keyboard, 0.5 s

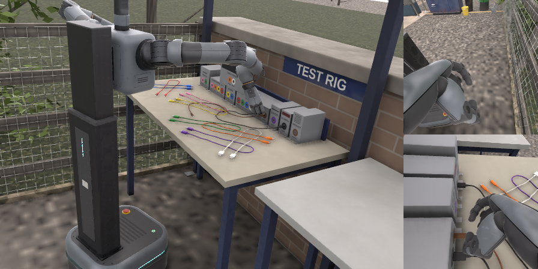R 345 655 1785, 39 86 33, 12 31 -94, 11, tips 17 27 107, 26 66 109, 6 44 75, -13 40 67. L -496 579 2093, -32 88 35, 50 -15 85, 19, tips 17 -22 108, 26 -70 109, 6 -44 75, -13 -40 67. Base. Camera 1568, 3 41 91, 100 -7 0

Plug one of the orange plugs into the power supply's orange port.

R> a15 r21 s95 k3 e24 j1
